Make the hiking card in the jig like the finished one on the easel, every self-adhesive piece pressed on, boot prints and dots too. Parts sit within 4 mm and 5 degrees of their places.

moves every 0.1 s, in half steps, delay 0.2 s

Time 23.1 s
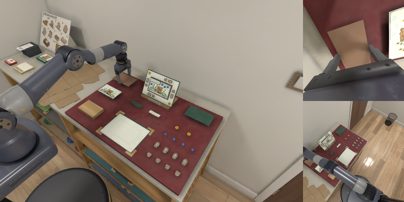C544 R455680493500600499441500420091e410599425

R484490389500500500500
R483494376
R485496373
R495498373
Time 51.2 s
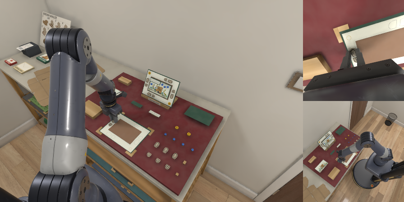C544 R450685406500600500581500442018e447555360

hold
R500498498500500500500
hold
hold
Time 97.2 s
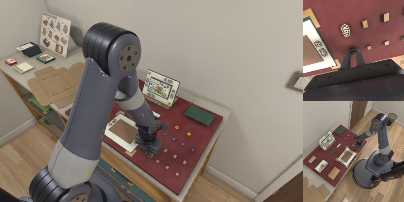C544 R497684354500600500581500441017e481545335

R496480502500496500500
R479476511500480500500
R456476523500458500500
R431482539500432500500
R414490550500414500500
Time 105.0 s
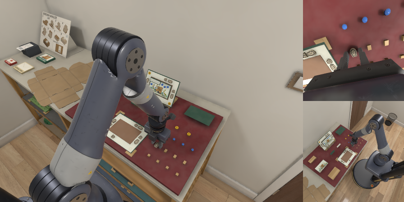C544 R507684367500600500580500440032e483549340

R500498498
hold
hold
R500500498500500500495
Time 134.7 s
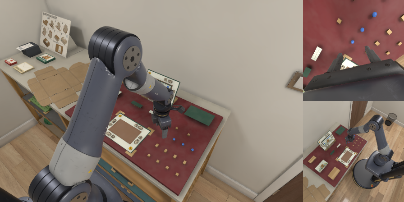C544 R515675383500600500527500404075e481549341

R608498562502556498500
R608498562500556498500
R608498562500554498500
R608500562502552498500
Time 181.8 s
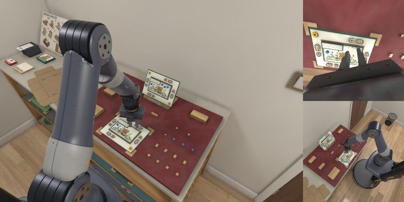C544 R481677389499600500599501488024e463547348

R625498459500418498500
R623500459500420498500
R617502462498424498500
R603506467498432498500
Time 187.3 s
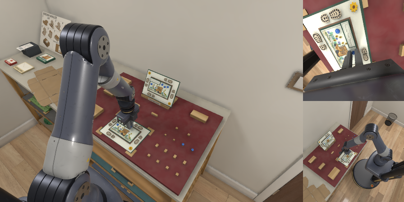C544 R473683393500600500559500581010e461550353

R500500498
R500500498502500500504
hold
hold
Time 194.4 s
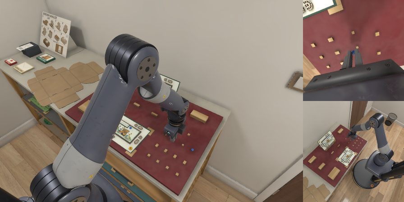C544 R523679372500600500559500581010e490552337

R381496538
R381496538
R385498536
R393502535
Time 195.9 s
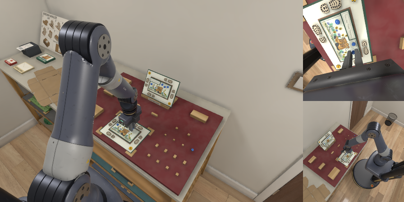C544 R476680388500600500559500581010e463548349

hold
R502500498
hold
hold
R500498498
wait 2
R500506498
R498512500
R498514500
R500512498
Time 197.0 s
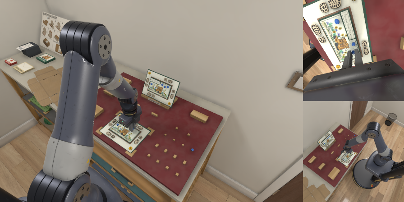C544 R476682388500600500559500581010e463548350

R500508498
R500504498
R500502498
R500500498500500500504
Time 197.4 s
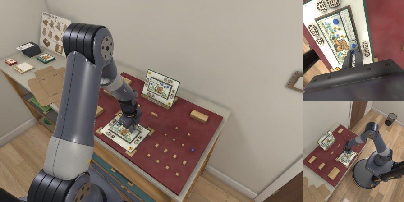C544 R476684388500600500559500581010e463550352

hold
hold
hold
hold
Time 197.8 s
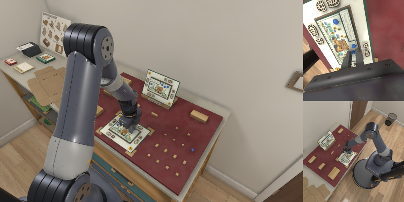C544 R476684388500600500559500581014e464550352

hold
R500490498
R500480498
R496482494
R493490489
R491498489
R491504489
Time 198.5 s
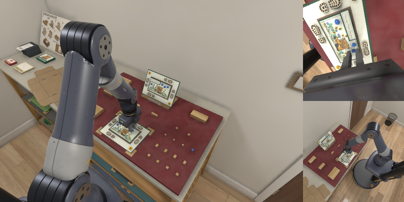C544 R476681388500600500559500581014e463548350

R495506492
R500508496
R502508498
R500508498
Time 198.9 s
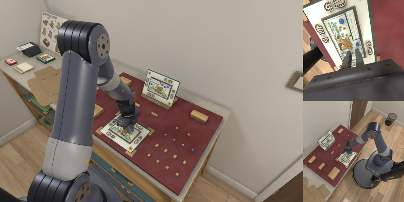C544 R474682386500600500559500581014e462548350

hold
hold
hold
R500492498
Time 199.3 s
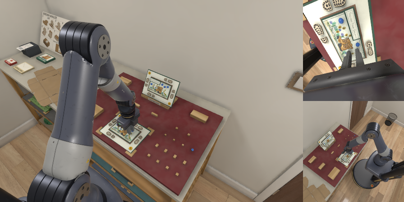C544 R474683386500600500559500581014e462548350

R502482498
R508478497
R523482490
R556486478
R586490468500500500510
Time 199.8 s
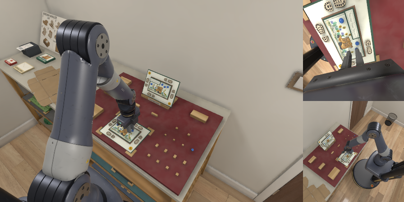C544 R475680386500600500559500581014e462547348

R607492461
R611496460
R613498458
R615498458
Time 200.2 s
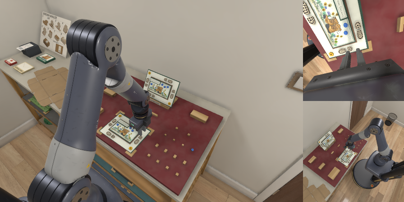C544 R492678380500600500559500581024e471546343

R615496458
R613496460
R611498460
R611498460
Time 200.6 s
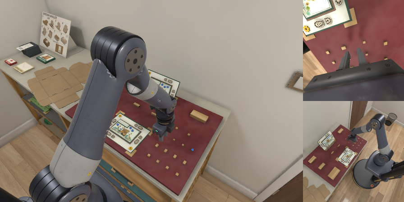C544 R517677371499600500559500581024e485548337

R601502463
R586506468
R554510480500502498500
R523512492
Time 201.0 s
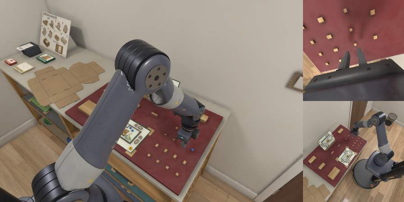C544 R542677362499600500559500581024e498554331

R504508498
hold
hold
hold
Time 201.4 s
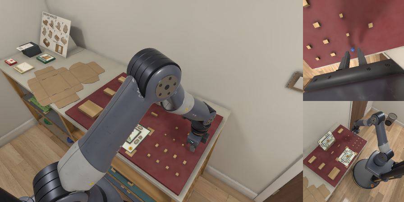C544 R549680360500600500560500580024e502557330

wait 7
R496508498
R496516496
R498518498
R498516498
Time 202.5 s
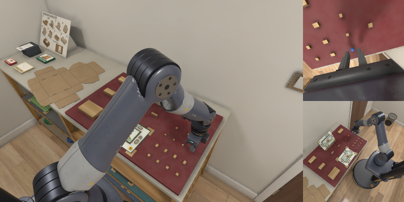C544 R549681360500600500560500580024e502557330

R498510500
R498504498
R500502498
hold
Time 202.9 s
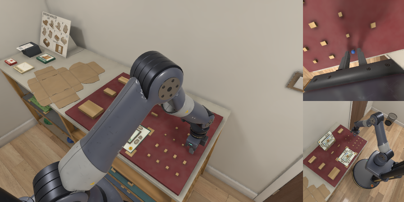C544 R549684359500600500560500580024e504559331

hold
R498498500500500500484
hold
hold
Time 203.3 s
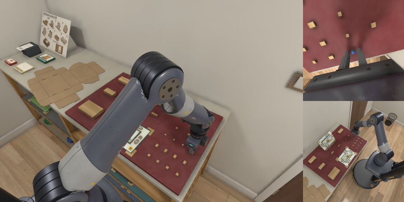C544 R549685359500600500560500580024e504560331

R500498500500500500500
hold
R500498498500500500497
hold
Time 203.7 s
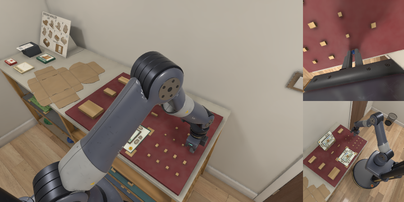C544 R549684359500600500560500580011e504560331

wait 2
R498490498
R494480500
R475476508
R453476519
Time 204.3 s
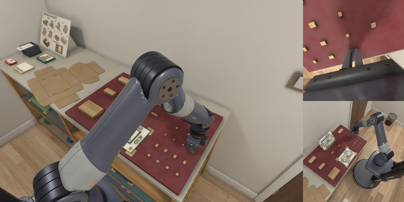C544 R549684359500600500560500580010e504559331

R422484531
R401492539
R391496542
R389496542
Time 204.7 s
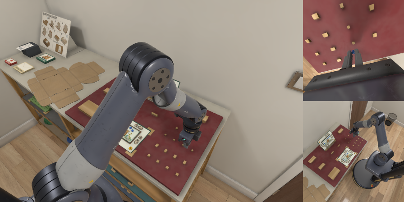C544 R538679364500600500560500580010e497554333

R391496542
R391496542
R391498542
R393498543
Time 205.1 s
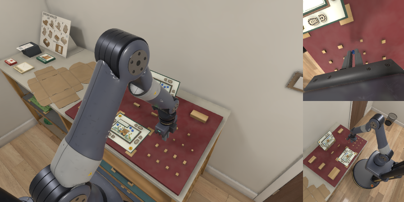C544 R514679374501600500560500580010e484549339

R397500541
R405502535
R434508523
R469510512
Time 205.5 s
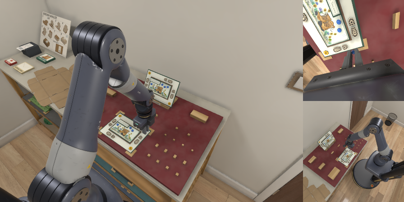C544 R491678383501600500560500580010e470547345

R490506505
R498502500
R500500498
hold
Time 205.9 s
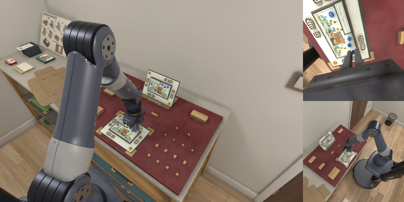C544 R481680387500600500560500580010e465548348

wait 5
R502498498
hold
hold
R500500498
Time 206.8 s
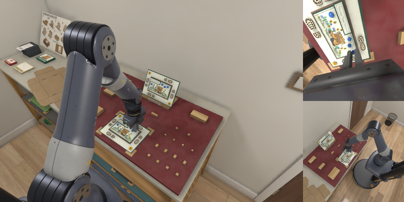C544 R481680387500600500560500580010e466548349

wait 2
R498506498
R498512498
R500514498
R500514498
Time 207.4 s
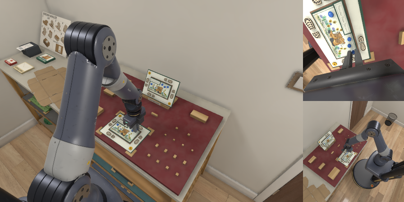C544 R481682387500600500560500580010e466548349

R500510498
R500504498
hold
R500498498500500500504
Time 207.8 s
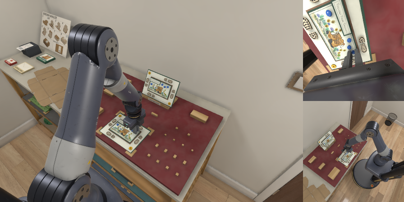C544 R481684387500600500560500580010e466550351

hold
hold
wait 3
R500490498
R500482498
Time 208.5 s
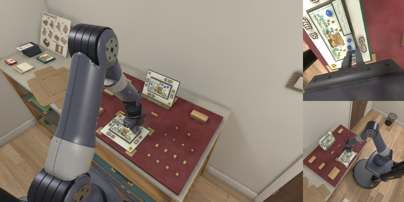C544 R481684387500600500560500580014e466550351

R496484494
R493490491
R491496489
R491504489
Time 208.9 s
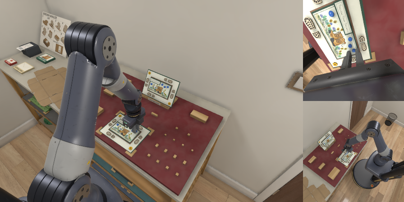C544 R480681386500600500560500580014e466548349

R494508494
R498508496
R500508498
R500506498
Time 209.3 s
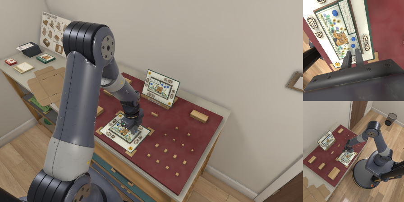C544 R479682385500600500560500580014e465548349

hold
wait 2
R500494500
R500482498
R494472498
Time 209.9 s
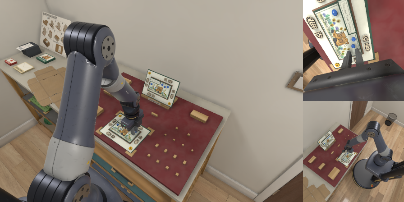C544 R479683385500600500560500580014e465549350

R484468495
R454454493
R425440487500500500540
R409434484500500500540
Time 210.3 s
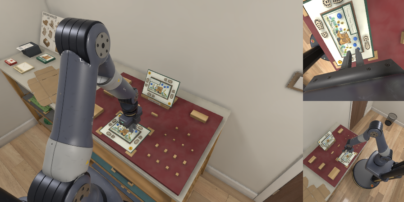C544 R476677384500600500560500580014e463545346

R399432481500502500540
R399432481500502502540
R403434481500500502540
R421448484500500502536
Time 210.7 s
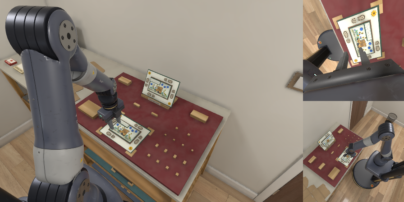C544 R455662381501600500560499580039e450536334

R443464490
R470480494
hold
R500498498
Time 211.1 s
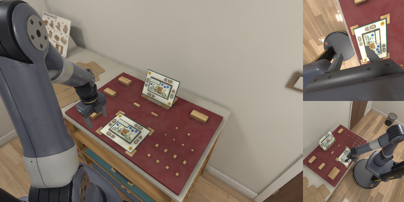C544 R439652378500600500560500580075e442530323

R500500500500500500500
hold
hold
R502498498
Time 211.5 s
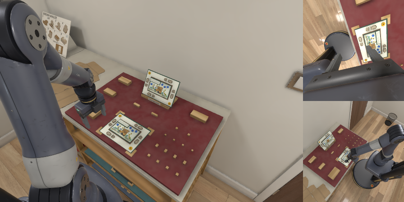C544 R439652378500600500560500580080e442530322

hold
hold
hold
hold
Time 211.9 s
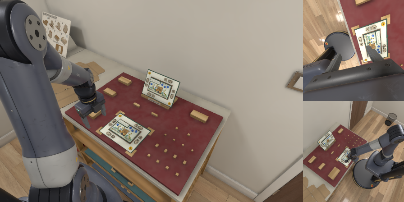C544 R439652378500600500560500580080e442530322

hold
hold
hold
hold
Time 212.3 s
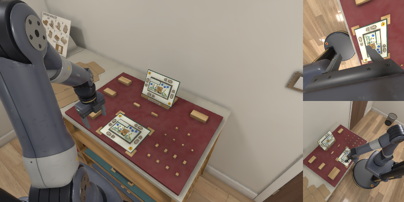C544 R439652378500600500560500580080e442530322

done
